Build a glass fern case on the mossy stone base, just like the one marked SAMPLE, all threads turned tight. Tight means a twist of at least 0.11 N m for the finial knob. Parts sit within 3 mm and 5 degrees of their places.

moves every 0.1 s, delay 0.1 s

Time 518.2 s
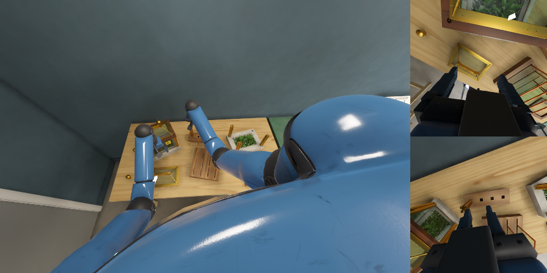C557 R483689396503597526600499491035e519639310 L432688337500600500589500546094e442643259

R487501506501502500500
R497500502
hold
hold
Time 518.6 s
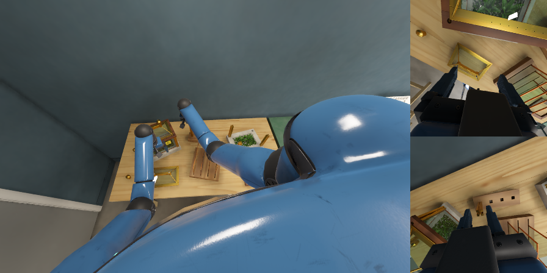C557 R475690399504596527599499488035e515635315 L432688337500600500589500546094e442643258

hold
hold
R499508500
R499518499
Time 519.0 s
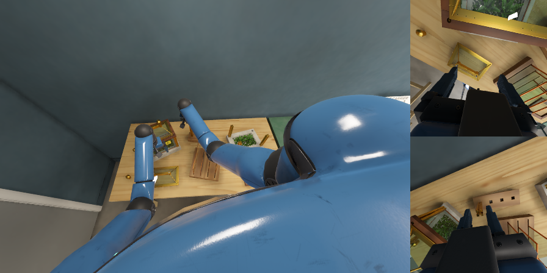C557 R475690399504596527599500488035e514635315 L432688337500600500589500546094e442643259

R500526499
R500530500
R500528500
R500524499
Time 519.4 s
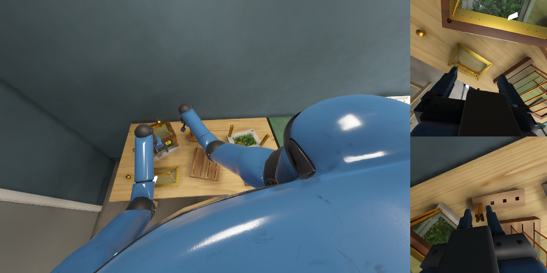C557 R475701399504596527599500488035e514634315 L432688337500600500589500546094e442643259

R500519499
R500513499
R500507499
hold
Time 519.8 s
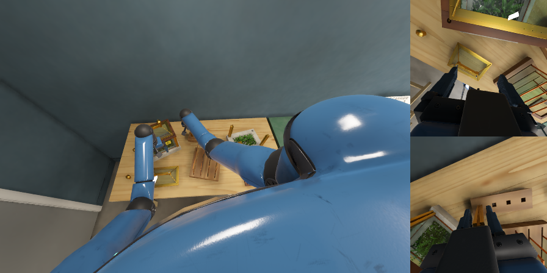C557 R475709399504596527599500488035e513633317 L432688337500600500589500546094e442643258

R500499500500500501500
R500499500500500501465
hold
hold
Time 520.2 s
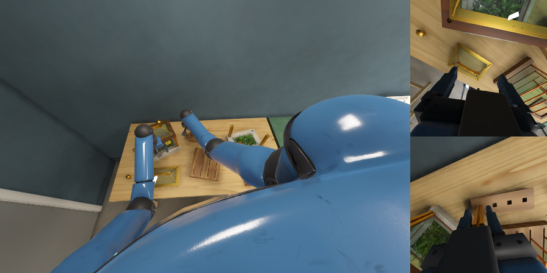C557 R475710399503596527599501488035e513633317 L432688337500600500589500546094e442643259

hold
hold
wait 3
R500488500
R500475500
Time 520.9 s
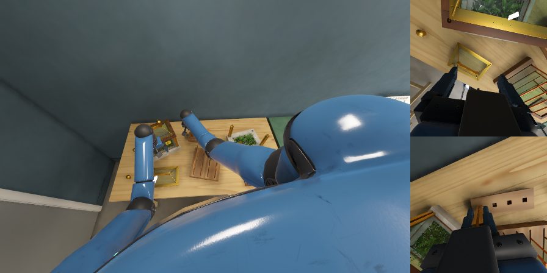C557 R475710399503596527599500488022e513633317 L432688337500600500589500546094e442643259

R500467500
R502466499
R509474501500499500500
R518485502500498500500
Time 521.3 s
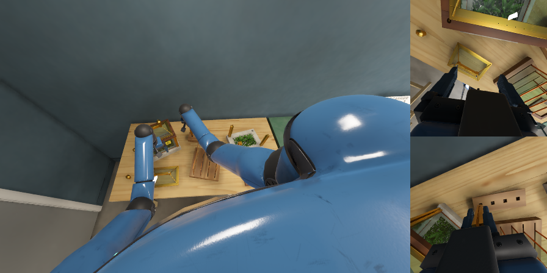C557 R475697399503596527599501488022e515635314 L432688337500600500589500546094e442643258

R532492503500497500500
R543494504500496500500
R549496505500496499500
R550497505500496499500
